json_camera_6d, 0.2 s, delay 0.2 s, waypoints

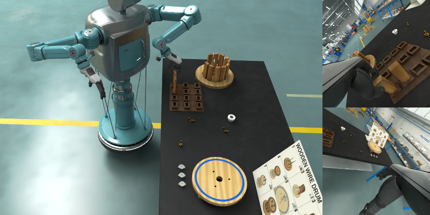R -337 -89 1600, -2 72 69, 69 51 -51, 96, tips 15 -12 123, 21 106 124, 4 106 125. L 87 -223 1932, -2 72 69, -100 -3 0, 16, tips 15 -25 124, 16 -69 125, 6 -43 74. Base. Camera 2157, 2 -72 -69
{"right": {"position": [-0.337, -0.089, 1.600], "rotation": [0.722, -0.467, 0.510, 0.691, 0.514, -0.508], "gripper": 0.096, "thumb": [0.015, -0.012, 0.123], "index": [0.021, 0.106, 0.124], "middle": [0.004, 0.106, 0.125]}, "left": {"position": [0.087, -0.223, 1.932], "rotation": [-0.021, 0.692, -0.722, -1.000, -0.031, 0.000], "gripper": 0.016, "thumb": [0.015, -0.025, 0.124], "index": [0.016, -0.069, 0.125], "middle": [0.006, -0.043, 0.074]}, "base": [0.000, 0.000, 0.000]}

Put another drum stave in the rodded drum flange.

{"right": {"position": [-0.337, -0.089, 1.600], "rotation": [0.722, -0.468, 0.509, 0.691, 0.514, -0.508], "gripper": 0.096, "thumb": [0.015, -0.012, 0.123], "index": [0.021, 0.106, 0.124], "middle": [0.004, 0.106, 0.125]}, "left": {"position": [0.087, -0.223, 1.933], "rotation": [-0.020, 0.691, -0.722, -1.000, -0.031, -0.002], "gripper": 0.009, "thumb": [0.015, -0.029, 0.124], "index": [0.015, -0.063, 0.125], "middle": [0.006, -0.043, 0.074]}, "base": [0.000, 0.000, 0.000]}
